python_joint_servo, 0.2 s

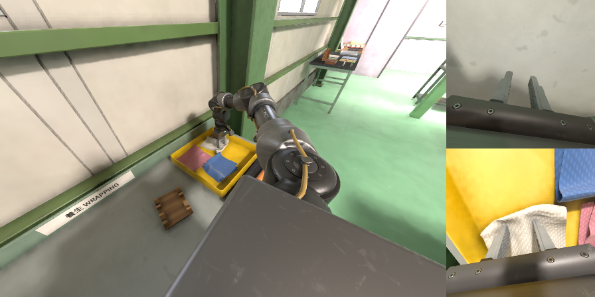R joints 89 62 -117 56 -66 15 92, 478 -665 22, 0 1 -100, 9 100 1, 43. L joints 123 60 -121 131 -78 10 129, 394 387 182, 0 0 -100, 47 88 0, 31. Torso joints 720. Base. Head -58 42. Camera 94 -71 623, 39 -63 -67, -85 -53 0
right.servo_j([1.555, 1.088, -2.039, 0.980, -1.157, 0.263, 1.608])
right.gripper.move(0.043)
left.servo_j([2.146, 1.050, -2.112, 2.282, -1.368, 0.182, 2.256])
left.gripper.move(0.031)
torso.move(0.720)
base.move(0.000, 0.000, 0.000)
head.move(-1.012, 0.731)

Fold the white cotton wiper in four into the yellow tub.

right.servo_j([1.551, 1.087, -2.038, 0.977, -1.153, 0.264, 1.607])
left.servo_j([2.146, 1.049, -2.112, 2.282, -1.368, 0.182, 2.256])
